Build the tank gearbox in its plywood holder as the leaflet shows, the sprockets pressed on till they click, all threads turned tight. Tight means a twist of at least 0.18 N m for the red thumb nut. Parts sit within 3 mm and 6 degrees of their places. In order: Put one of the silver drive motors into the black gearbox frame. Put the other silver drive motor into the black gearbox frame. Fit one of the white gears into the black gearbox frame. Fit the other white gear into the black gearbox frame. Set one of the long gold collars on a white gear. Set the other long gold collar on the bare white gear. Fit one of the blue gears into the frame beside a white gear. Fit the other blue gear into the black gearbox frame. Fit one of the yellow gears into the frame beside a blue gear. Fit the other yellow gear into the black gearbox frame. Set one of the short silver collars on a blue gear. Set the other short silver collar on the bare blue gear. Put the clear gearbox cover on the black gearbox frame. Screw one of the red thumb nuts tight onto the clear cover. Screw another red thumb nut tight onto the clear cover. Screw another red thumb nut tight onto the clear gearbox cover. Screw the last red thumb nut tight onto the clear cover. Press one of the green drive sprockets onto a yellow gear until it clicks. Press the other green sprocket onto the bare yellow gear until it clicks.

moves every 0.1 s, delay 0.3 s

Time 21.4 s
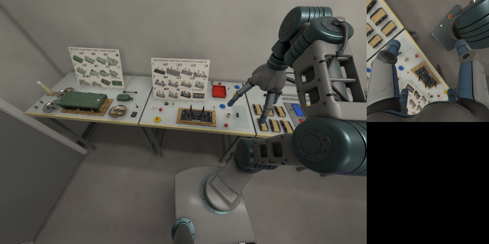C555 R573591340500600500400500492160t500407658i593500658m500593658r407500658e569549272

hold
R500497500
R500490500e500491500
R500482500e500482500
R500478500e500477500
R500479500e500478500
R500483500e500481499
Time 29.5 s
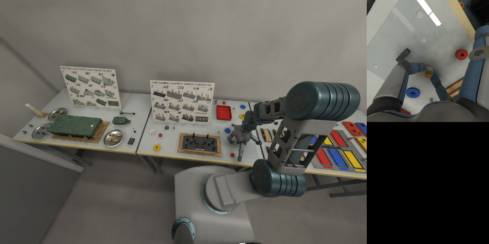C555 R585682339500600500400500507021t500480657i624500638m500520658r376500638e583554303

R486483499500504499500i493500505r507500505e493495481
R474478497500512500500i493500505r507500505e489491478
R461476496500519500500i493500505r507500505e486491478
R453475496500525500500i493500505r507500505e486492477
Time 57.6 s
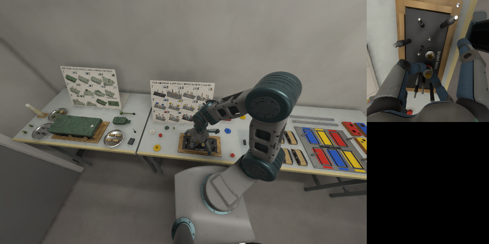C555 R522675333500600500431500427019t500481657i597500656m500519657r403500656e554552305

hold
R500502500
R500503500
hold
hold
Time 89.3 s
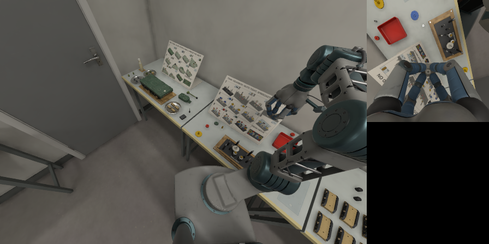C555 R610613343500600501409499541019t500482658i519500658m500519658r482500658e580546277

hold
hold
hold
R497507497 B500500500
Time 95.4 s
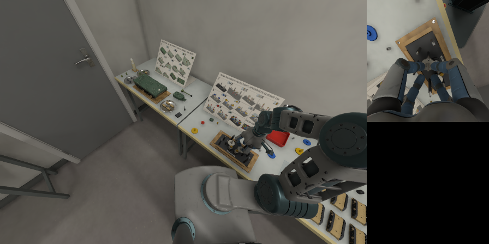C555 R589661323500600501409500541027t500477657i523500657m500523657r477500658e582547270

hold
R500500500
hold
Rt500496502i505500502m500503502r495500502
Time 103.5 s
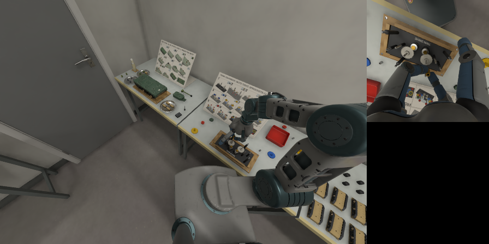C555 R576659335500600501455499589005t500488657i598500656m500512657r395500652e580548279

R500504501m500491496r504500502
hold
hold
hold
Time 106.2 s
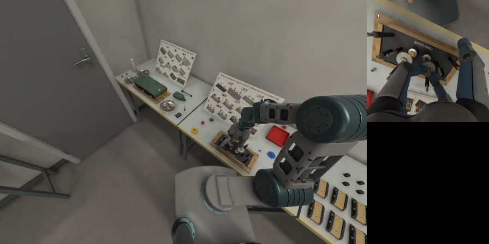C555 R576670334500600500455500589006t500487657i598500656m500512657r402500656e580550288

hold
Rt500499500i510500495m500502500r490500495
Ri515500491r485500491
Rt500499501i518500488r481500488
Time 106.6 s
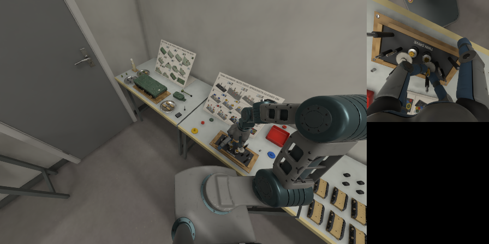C555 R576670334500600500455500589011t500485657i598500656m500515657r402500656e580550288

Ri515500489r484500488
Ri512500490r488500491
Ri508500493r492500494
Ri505500496
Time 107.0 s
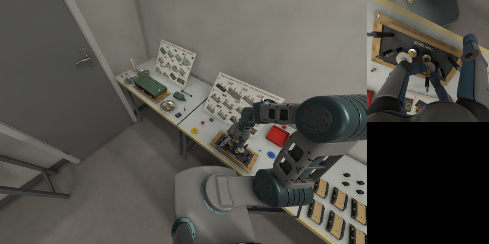C555 R576670334500600500455500589014t500483657i613500647m500516657r386500647e580550288

Rr498500498
R500496500i502500499
R500488500
R502476500
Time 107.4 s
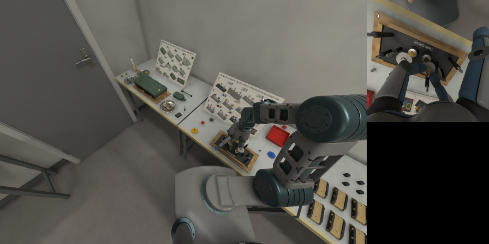C555 R576670334500600500455500589014t500483658i622500639m500516657r377500639e580550288

R506466501
R514459504500493500500t500498500m500502500
R523457507500481500500
R530458509499473500500
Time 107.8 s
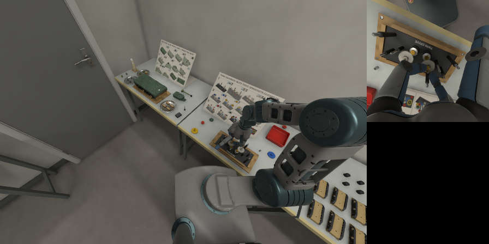C555 R577663334500600500455500589014t500483658i624500638m500517657r377500639e580548280

R534459509499470499500
R536460510500470499500
R536461510500470500500
R536461510499470500500
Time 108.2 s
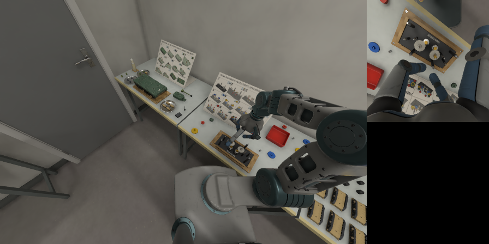C555 R587646337500600500432500574018t500481658i624500638m500518657r376500639e582547273

R536461511499469499500
R536461511500469499500
R537460511500469499500
R535467510500474499500
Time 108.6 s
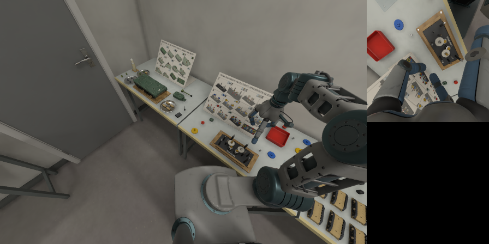C555 R602629341499600500408499538018t500481658i624500638m500518657r376500639e584547274

R530479509500482500500e513505515
R521490506500490500500e511505511
Re505503505
R502499501500499499500
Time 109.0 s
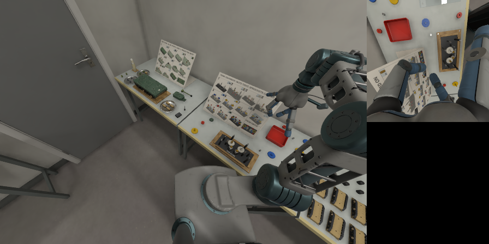C555 R616614345500600500400500500018t500481658i624500638m500518657r376500639e588548280

hold
hold
hold
B501500501
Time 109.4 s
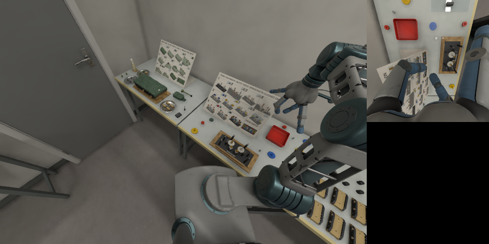C555 R620612346500600500400500494018t500481658i624500638m500518657r376500639e590549281

B507500508
B518500522
R499501503 B530501539
B541502554
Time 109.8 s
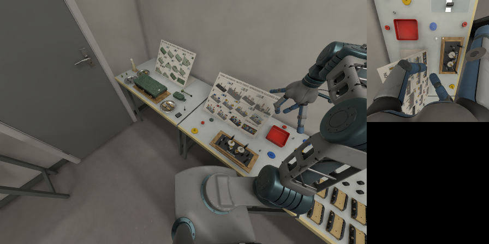C555 R620612347500600500400500494018t500481658i624500638m500518657r376500639e589549282

B549503563
R499500502 B554503567
B555504568
R499500500 B553503566
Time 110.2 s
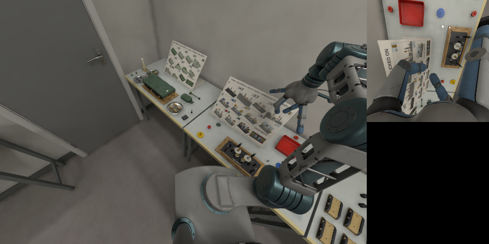C555 R620613347500600500400500494018t500481658i624500638m500518657r376500639e589549282

B549503559
B541502548
B531501537
B518501521
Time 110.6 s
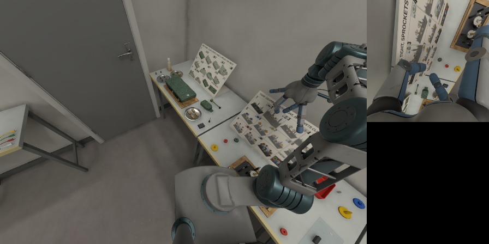C555 R620613347500600500400500494018t500481658i624500638m500518657r376500639e588549285

R501499497
hold
hold
hold
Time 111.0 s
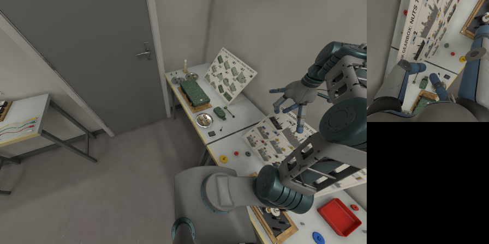C555 R620613347500600500400500494018t500481658i624500638m500518657r376500639e589549281

hold
hold
hold
hold
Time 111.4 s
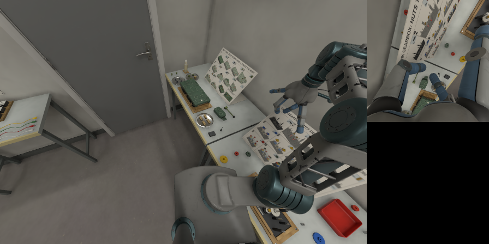C555 R620613347500600500400500494018t500481658i624500638m500518657r376500639e589549281

R508500502
R517500505
R529500509
R538501511
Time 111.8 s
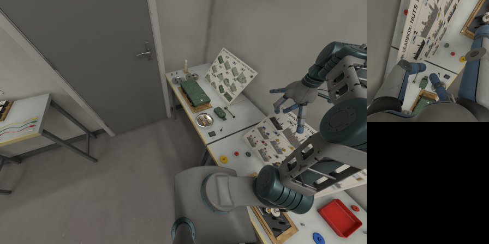C555 R621613347500600500400500494018t500481658i624500638m500518657r376500639e590549282

R546501513e526516526
R550501514500500500500e535527527
R552501514e536531530
R552504514e534529533
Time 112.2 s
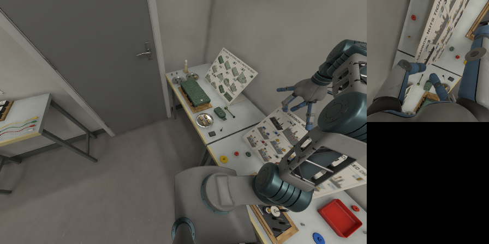C555 R636613351500600500400500494018t500481658i624500638m500518657r376500639e598553291

R546514515e530527530
R539527512
R526540506
R513548503e504504500
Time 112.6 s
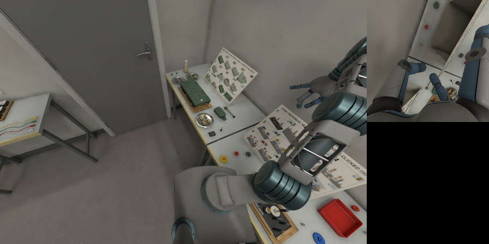C555 R657615357499600499400499493018t500481658i624500638m500518657r376500639e612566304

R503553502
R499554501
R499554500
R499554499
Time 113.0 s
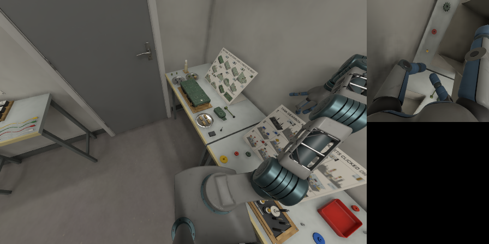C555 R664634359499600499400499494018t500481658i624500638m500518657r376500639e616570307

R499553500
R499551500
R500543500e506517503
R500534500
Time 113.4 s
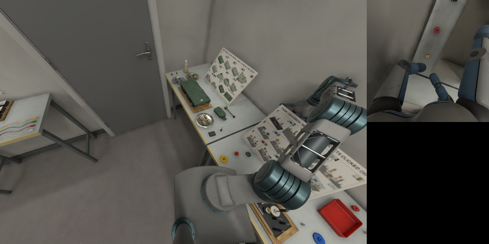C555 R664654359500600499400500494018t500481658i624500638m500518657r376500639e617573307

R500524500
R499516500
R499508500
R500502500
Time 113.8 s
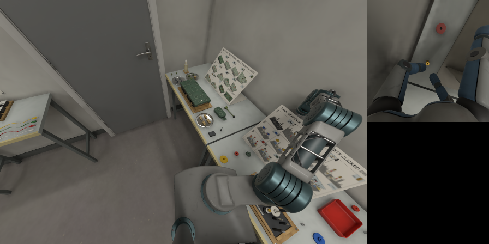C555 R664672359500600500400500494018t500481658i624500638m500518657r376500639e620581309

hold
hold
hold
R500507500
R501515500
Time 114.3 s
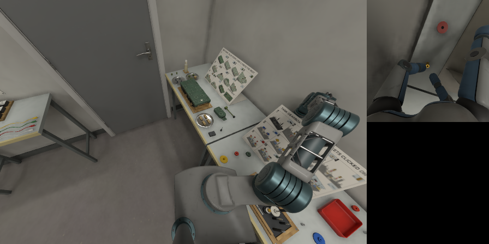C555 R664674359500600500400500494018t500481658i624500638m500518657r376500639e620582309

R501520500
R501519500
R500516499
R500511500
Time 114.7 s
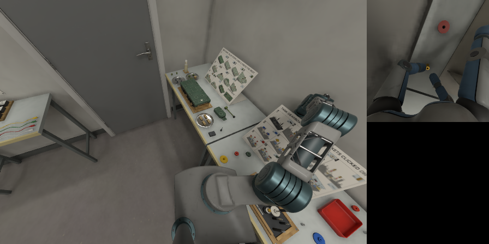C555 R664678359500600500400500494018t500481658i624500638m500518657r376500639e620583310

R500505500
hold
Rt500505500m500495500
hold
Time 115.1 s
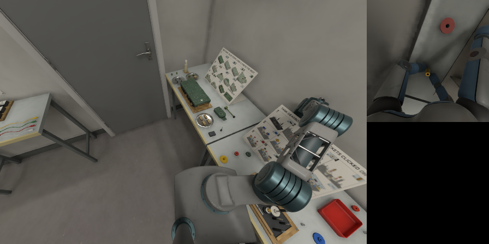C555 R664684359500600500400500494018t500482657i624500638m500518657r376500639e622586311

Rt500505500
Rt500505500m500495500
Rt500503500m500495500
Rt500502499m500496498
R500502500t500504497i496500503m500492495r503500503
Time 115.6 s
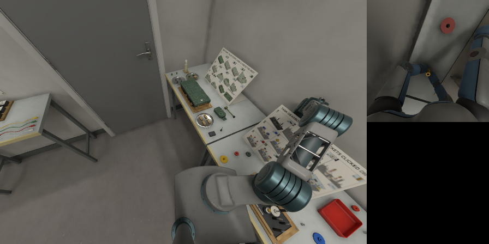C555 R664684359500600500400500494009t500486657i624500638m500514657r376500639e622586311

Rt500505496i493500506m500491494r507500506
R500500500t500507497m500490495r507500506
R500493500i493500505m500491496r507500506
R500482500i493500505r507500505
